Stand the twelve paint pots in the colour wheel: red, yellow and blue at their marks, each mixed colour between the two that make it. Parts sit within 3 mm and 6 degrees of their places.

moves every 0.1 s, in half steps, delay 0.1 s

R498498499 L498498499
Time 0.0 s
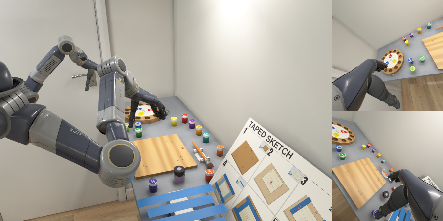C524 R484605468500600500579500562096t515488623i521606624m504606625r487607622l472604602e475592384 L423605561500600499421499438096t515512623i521394624m504394625r487393622l472396602e344606539

B503498498
B512492491
B524484482
B534476475
B542470469
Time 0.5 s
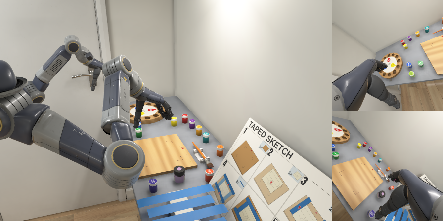C524 R493604464501600500581499559096t515488623i521606624m504606625r487607622l472604602e480592381 L434605559501600499419500441096t515512623i521394624m504394625r487393622l472396602e354606540

R509504496 B546467465
B548466464
B546467466
B541470469
B533476474
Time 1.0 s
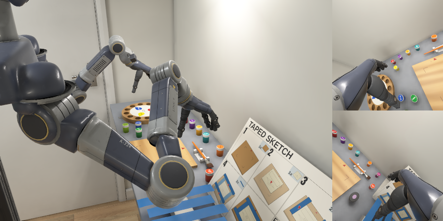C524 R529606447500600500588500548096t515488623i521606624m504606625r487607622l472604602e503592367 L484605548500600499412499452096t515512623i521394624m504394625r487393622l472396602e398606540

B523484482
L492498500 B512492491
hold
hold
hold
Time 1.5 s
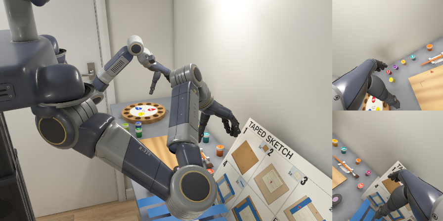C524 R540605439500600500590500544096t515488623i521606624m504606625r487607622l472604602e513592359 L499605543500600499410499456096t515512623i521394624m504394625r487393622l472396602e418606538

hold
hold
hold
hold
hold
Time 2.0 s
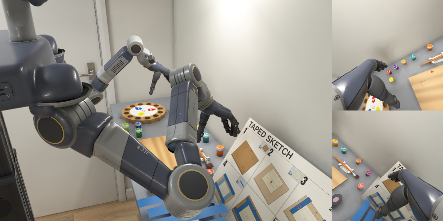C524 R540605439500600500590500544096t515488623i521606624m504606625r487607622l472604602e513592359 L499605543500600499410499456096t515512623i521394624m504394625r487393622l472396602e418606538

hold
hold
hold
Li501500500r500511501l500502501
Li502500500m501500500r500542494l502524507
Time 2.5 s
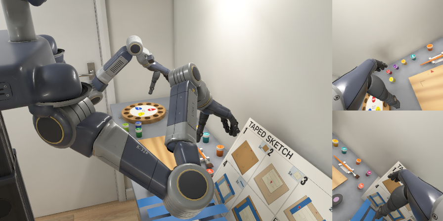C524 R540605439500600500590500544096t515488623i521606624m504606625r487607622l472604602e513592359 L499605543500600499410499456096t515512623i521394624m504394625r488396622l472396603e418606538

Li502500500m502500500r502563467l506554496
Lr503548448l507560467
Ll504536455
Ll501509467
Ll500499488
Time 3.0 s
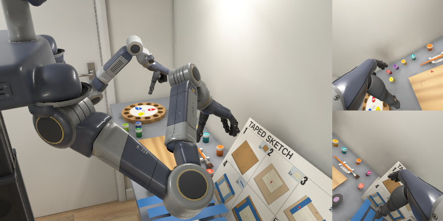C524 R540605439500600500590500544096t515488623i521606624m504606625r487607622l472604602e513592359 L499605543500600499410499456096t515512623i523394624m506394625r490460571l478462565e418606538

Lt500499500i500502501m500501500r500500495l501499494
R500492490 L503508505500498500500t500491501i500512501m500509500
R500482473 L510524514500494500500t500489501i500514501m500512500
R503468454 L522540532500488500500t500486501i501511500m500512500
R505458437 L536550549502482500500t500488500i501510500m500512500
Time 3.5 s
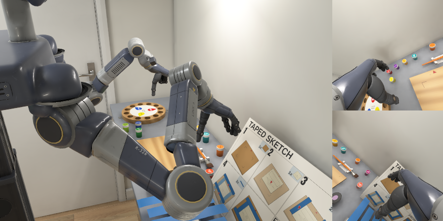C524 R540603436500600500590500544096t515488623i521606624m504606625r487607622l472604602e512592357 L501609545500600499412499453081t515502624i523408626m506404625r490460566l479461559e418607537

R505452429 L545554559502478500500t500488500i500511500m500512500
R505452429e486478458 L548554562502476500500t500487500i500511500m500512500
R504458441e488472458 L547554565501476498500t500498500i500499500m501500500
R504468456500502500500e489466462 L547556567501476498500t500490499i500503499m500504499r500499499l500499499
R502482475e493472473 L547558565501476498500t500498500i500505500m500505500r500499500l500499500
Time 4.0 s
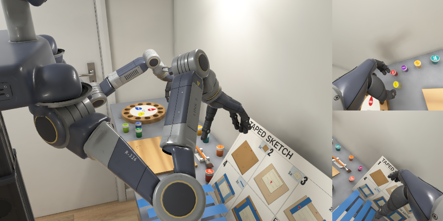C524 R542591419500600500590499544096t515488623i521606624m504606625r487607622l472604602e509587346 L513624562499600499423499436055t515487624i524418626m506417625r490460566l479461559e423607535

R500494490e497486488 L546560563501476498500t500496500i500505500m500505500l500500501
L543564560502478500500i500501500m500501500
L537566553504480499500t501486498i499506499m500505499r500500498l500500499
L527560537503486497500t500501500i500501500m500501500r500501500l500500499
L513548520501492498500t500493499i500505500m500505500r500500499l500500499
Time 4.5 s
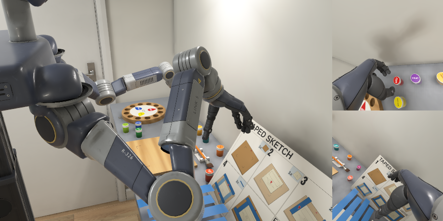C524 R543590417500600500590500543096t515488623i521606624m504606625r487607622l472604602e507584342 L526644578499600500438499421035t516476624i523427625m506425625r490460565l479461559e435603533

R496498499 L504528507t499506501i500498501m500499501r500500501l500500501
L500510500i500498500
Li500497500m500498500
hold
hold
hold
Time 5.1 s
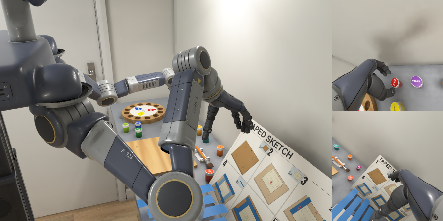C524 R543590417500600500590500543096t515488623i521606624m504606625r487607622l472604602e507584342 L527647579500600500439500421042t515482625i524425625m506424625r490460566l479461560e436603532

hold
R496498499 L496498499
hold
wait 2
L501508496
L501520494500498500500
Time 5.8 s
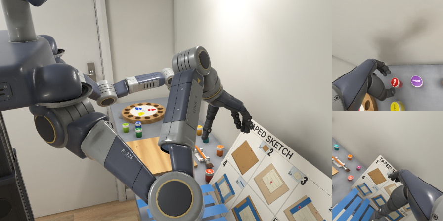C524 R542590417500600500590500543096t515488623i521606624m504606625r487607622l472604602e507584342 L526648579500600500439500421042t514482625i524425625m506424625r490460566l479461560e436604532

L499530494e503502497
L498532499t500494500i500504500m500504500
L498524500i500505500m500505500
L498516499t500494500i500505500m500505500
R498498499 Lt500495500i500505500m500505500
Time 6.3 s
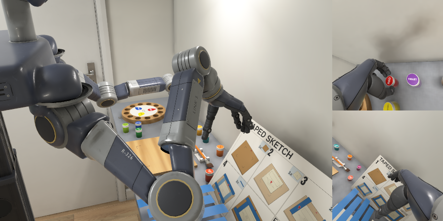C524 R542590417500600500590500543096t515488623i521606624m504606625r487607622l472604602e507584342 L527655579500600500440500420032t515476625i524429625m506429625r490460566l479461560e436605530

Lt500495500i500505500m500505500
Lt500495500i500505500m500505500
Lt501500500i500501500m500505500
Lt501496499i500502499m500501499
L498500500t501490497i499505498m500502498r500500498l500500498
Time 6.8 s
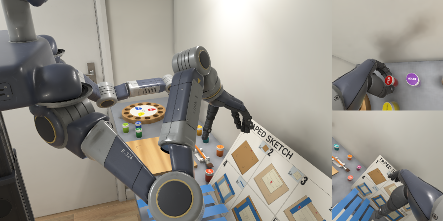C524 R542589416500600500590500543096t515488623i521606624m504606625r487607622l472604602e507584342 L527655579500600500440500420026t515474625i524433626m506434626r490460566l479461560e436605530

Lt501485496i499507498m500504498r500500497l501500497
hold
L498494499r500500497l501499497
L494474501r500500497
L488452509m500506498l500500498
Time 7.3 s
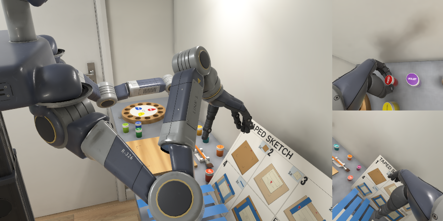C524 R542590417500600500590500543096t515488623i521606624m504606625r487607622l472604602e507584342 L526654579500600500440500420023t515472624i524433625m506434625r491460561l479460555e436605531

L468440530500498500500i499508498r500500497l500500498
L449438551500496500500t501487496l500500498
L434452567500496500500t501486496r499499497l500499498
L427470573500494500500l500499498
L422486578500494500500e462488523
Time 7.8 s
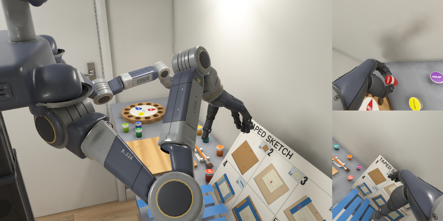C524 R542589417500600500590500543096t515488623i521606624m504606625r487607622l472604602e507584342 L513641593500600500443500418023t515472624i524433625m506434625r490459558l479459552e428603536

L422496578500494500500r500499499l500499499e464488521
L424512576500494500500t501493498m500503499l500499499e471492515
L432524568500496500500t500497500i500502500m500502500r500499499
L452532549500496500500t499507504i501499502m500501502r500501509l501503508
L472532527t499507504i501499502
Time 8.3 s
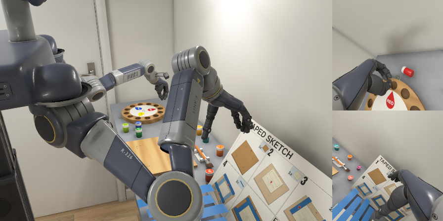C524 R542589417500600500590500543096t515488623i521606624m504606625r487607622l472604602e507584342 L495645612500600499447499415004t516459622i523441624m506440624r490459559l479459553e421601540

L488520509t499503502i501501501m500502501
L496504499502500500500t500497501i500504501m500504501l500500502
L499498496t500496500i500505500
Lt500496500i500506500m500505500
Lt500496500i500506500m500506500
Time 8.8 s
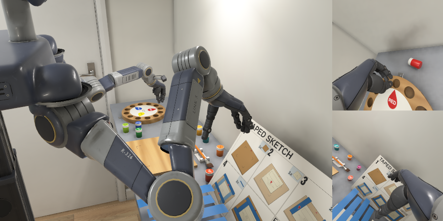C524 R542589417500600500590500543096t515488623i521606624m504606625r487607622l472604602e507584342 L494648613500600500447500415001t515461624i524444626m506444626r490459566l479461559e420602540

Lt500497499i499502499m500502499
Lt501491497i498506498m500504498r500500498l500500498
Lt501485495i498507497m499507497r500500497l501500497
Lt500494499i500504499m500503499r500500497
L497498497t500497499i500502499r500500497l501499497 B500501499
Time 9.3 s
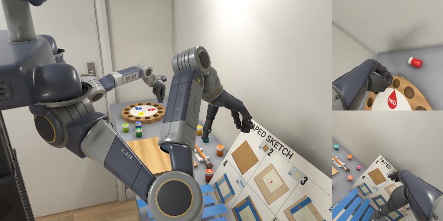C524 R542589417500600500590500543096t515488623i521606624m504606625r487607622l472604602e507584342 L494648613500600500447500415000t515456624i524449626m506449625r490459563l479461557e420602540

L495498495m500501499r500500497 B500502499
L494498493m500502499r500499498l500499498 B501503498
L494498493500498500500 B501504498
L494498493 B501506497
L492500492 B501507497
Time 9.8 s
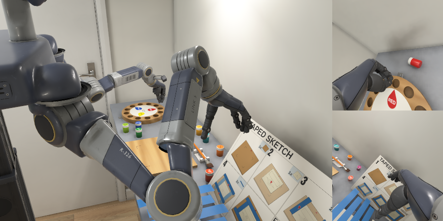C524 R542589417500600500590500543096t515488623i521606624m504606625r487607622l472604602e507584343 L494647613500600500447500415000t515457624i524448625m506448625r490459560l479460554e419603540

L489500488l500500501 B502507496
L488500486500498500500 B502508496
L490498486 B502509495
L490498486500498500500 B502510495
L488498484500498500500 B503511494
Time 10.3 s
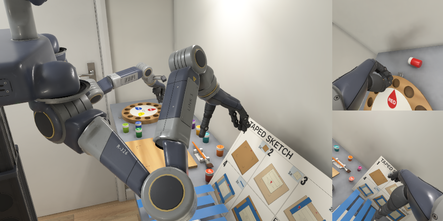C524 R541589420500600500591500541096t515488623i521606624m504606625r487607622l472604602e504584346 L493648613500600500447500415000t515457624i524448625m507448625r490459560l479460555e417606544

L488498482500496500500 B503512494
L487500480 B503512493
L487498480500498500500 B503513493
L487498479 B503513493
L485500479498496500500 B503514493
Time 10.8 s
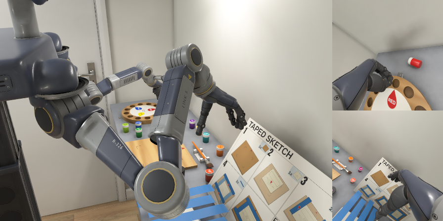C524 R539589423500600500592500539096t515488623i521606624m504606625r487607622l472604602e501584350 L494647613500600501447500415000t515457624i524448625m507448625r490459560l479460555e415610547

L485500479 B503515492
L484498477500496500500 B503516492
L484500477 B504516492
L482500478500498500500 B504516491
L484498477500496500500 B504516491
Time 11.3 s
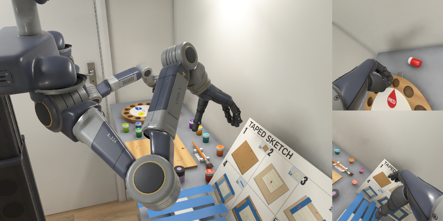C524 R537589427500600500593500536096t515488623i521606624m504606625r487607622l472604602e497584355 L493648613500600500447500415000t515457624i524448625m507448625r490459560l479460555e413614552

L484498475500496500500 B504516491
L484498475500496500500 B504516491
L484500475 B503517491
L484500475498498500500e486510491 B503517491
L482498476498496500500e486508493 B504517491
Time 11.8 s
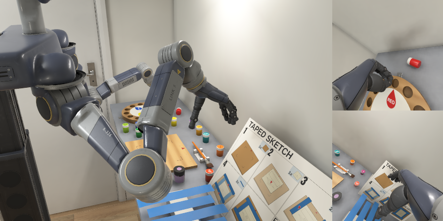C524 R535590432500600500594500533096t515488623i521606624m504606625r487607622l472604602e493584361 L494648612500600501447501416000t515457624i524448625m507448625r490459560l479460555e412619556

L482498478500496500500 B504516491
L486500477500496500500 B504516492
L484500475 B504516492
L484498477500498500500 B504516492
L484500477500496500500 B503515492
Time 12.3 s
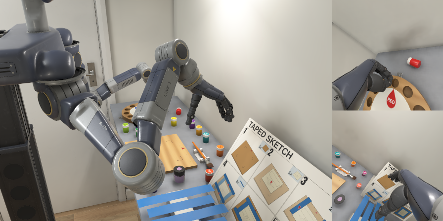C524 R534590437500600500596500529096t515488623i521606624m504606625r487607622l472604602e488584368 L494648612500600500447500415000t515457624i524448625m507448625r490459560l479460555e410623563

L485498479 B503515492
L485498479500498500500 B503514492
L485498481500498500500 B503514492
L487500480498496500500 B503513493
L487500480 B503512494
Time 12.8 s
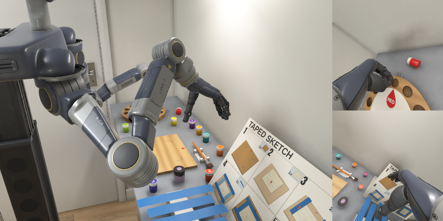C524 R532589441500600500596500527096t515488623i521606624m504606625r487607622l472604602e485584374 L494647612500600500447500415000t515457624i524448625m507448625r490459560l479460555e410626566

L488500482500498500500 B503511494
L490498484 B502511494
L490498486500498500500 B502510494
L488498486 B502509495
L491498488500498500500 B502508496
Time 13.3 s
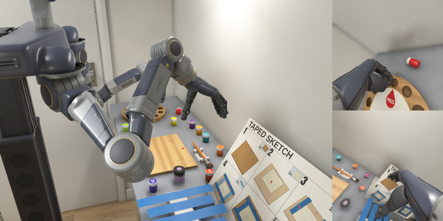C524 R531589444500600500597500525096t515488623i521606624m504606625r487607622l472604602e482584378 L494647612500600500446500416000t515457624i524448625m507448625r490459560l479460555e411628568

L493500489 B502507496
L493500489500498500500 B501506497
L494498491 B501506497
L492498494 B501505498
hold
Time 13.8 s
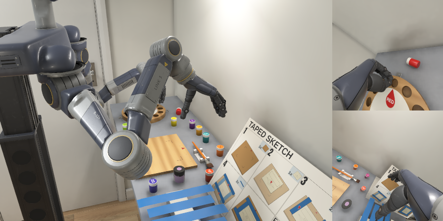C524 R531589446500600500597500523096t515488623i521606624m504606625r487607622l472604602e481584380 L494647612500600500447500415000t515457624i524448625m507448625r490459560l479460555e411629570

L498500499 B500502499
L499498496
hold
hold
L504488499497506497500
